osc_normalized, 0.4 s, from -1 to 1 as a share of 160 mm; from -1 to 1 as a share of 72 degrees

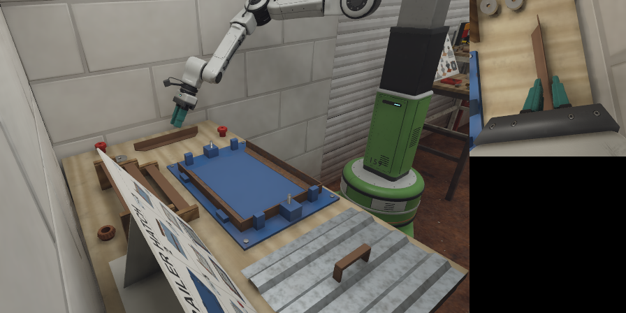R 902 -344 66, 50 0 -86, 1 -100 0, 22. Base. Camera 1297 694 493, -47 -74 -48, -83 55 -4

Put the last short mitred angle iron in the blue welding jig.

[0.005, 0.005, -0.054, 0.000, 0.000, 0.000, 0.54, 0.000, 0.000, 0.000]
